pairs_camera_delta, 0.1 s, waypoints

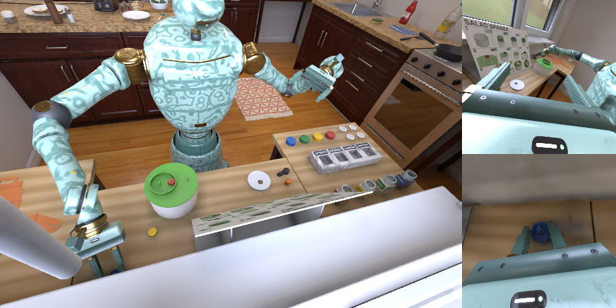R -304 307 526, 28 95 13, -88 31 -36, 36. L 267 -233 739, -68 56 -47, -72 -63 29, 110. Camera 1459, 8 -66 -75

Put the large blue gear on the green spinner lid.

R: position x=+1 y=+9 z=+6 rotation rx=-0.1 ry=-0.2 rz=-0.1 | L: position x=+0 y=+0 z=+0
